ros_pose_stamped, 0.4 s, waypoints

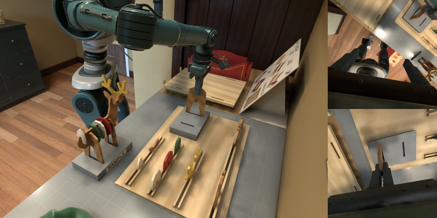R 455 -217 145, -1 1 -100, -38 -93 -1, 6. L 284 -51 374, 0 0 -100, 0 -100 0, 110. Base. Camera 373 -945 543, -5 83 -56, 100 8 2
right_pose: {position: {x: 0.4553, y: -0.2171, z: 0.1454}, orientation: {x: -0.981, y: 0.193, z: 0.005, w: 0.004}}
right_gripper: {position: 0.0056}
left_pose: {position: {x: 0.2844, y: -0.0512, z: 0.3743}, orientation: {x: 1.000, y: 0.001, z: 0.001, w: 0.001}}
left_gripper: {position: 0.1100}
base: {forward: 0.0000, left: 0.0000, turn_left: 0.000}

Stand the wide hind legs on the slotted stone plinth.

right_pose: {position: {x: 0.4552, y: -0.2170, z: 0.1344}, orientation: {x: -0.981, y: 0.193, z: 0.005, w: 0.004}}
right_gripper: {position: 0.0000}
left_pose: {position: {x: 0.2844, y: -0.0513, z: 0.3743}, orientation: {x: 1.000, y: 0.001, z: 0.001, w: 0.001}}
base: {forward: -0.0001, left: 0.0001, turn_left: 0.000}
